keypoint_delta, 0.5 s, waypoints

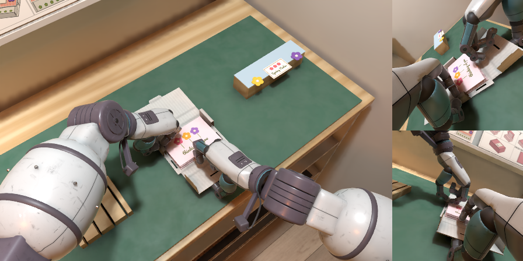R 7 753 360, -37 91 19, -47 -36 81, 26, tips 24 26 133, 25 90 135, 9 54 93. L -110 753 440, -8 99 12, -78 2 -63, 0, tips 24 -44 133, 27 -68 136, 9 -55 79. Base. Camera 1579, -2 84 54, 100 2 0

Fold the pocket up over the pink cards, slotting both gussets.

R490472526515502480523520463t500508499i501493498m500499495 L497510497502500502509499508t501488495i502512493m500500500 B500500500
